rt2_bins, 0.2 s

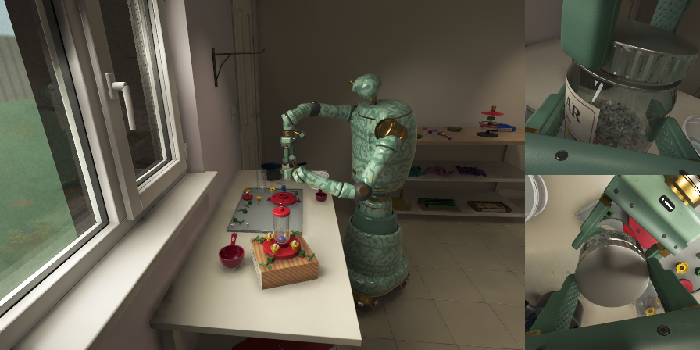R 547 70 1018, 1 2 -100, 45 89 2, 72. L 547 58 942, 17 -96 -20, -98 -18 2, 78. Base. Camera 754 1588 1525, -4 -93 -37, -100 5 -4

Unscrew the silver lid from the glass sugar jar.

0 128 128 128 128 127 216 110 128 128 128 128 128 128 98 128 128 128
